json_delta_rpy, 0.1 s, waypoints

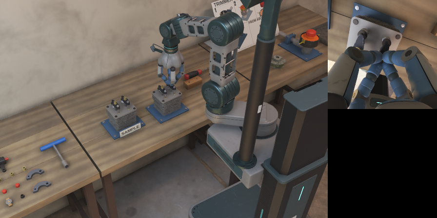R 431 197 978, 0 0 -100, -35 -93 0, 6, tips 0 -13 158, 13 0 157, 0 12 158, -12 0 157. Base. Camera -764 876 2018, 66 -35 -66, -49 -87 -2

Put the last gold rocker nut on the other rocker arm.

{"arm": {"position": {"x": 0.1, "y": 0.2, "z": -0.3}, "rotation": {"roll": -0.4, "pitch": -0.2, "yaw": -31.5}, "grip": 0.00, "thumb": {"thumb_x": 0.0, "thumb_y": 4.6, "thumb_z": -2.1}, "index": {"index_x": -6.4, "index_y": 0.0, "index_z": -2.8}, "middle": {"middle_x": -1.0, "middle_y": -7.5, "middle_z": -4.0}, "ring": {"ring_x": 7.8, "ring_y": 1.0, "ring_z": -3.9}}, "base": {"forward": 0.3, "left": 0.0, "turn_left": 0.0}}
